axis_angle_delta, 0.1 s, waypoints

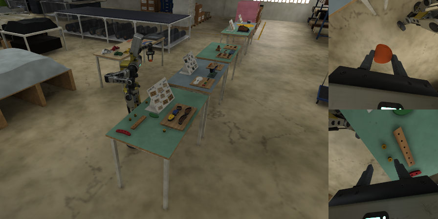R 128 -561 224, 1 0 -100, 76 -65 1, 60. L 177 458 307, 0 1 -100, -84 -54 0, 49. Base. Camera 606 -2402 1313, -6 84 -54, 100 8 1

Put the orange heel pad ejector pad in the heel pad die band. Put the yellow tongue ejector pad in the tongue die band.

right position: 0.2 0.0 0.0; rotation: -0.14 0.39 0.91 0.4
left position: 0.0 0.0 0.0; rotation: -0.48 -0.88 0.05 0.1; gripper: 4.3
base: -0.5 0.0 -2.0
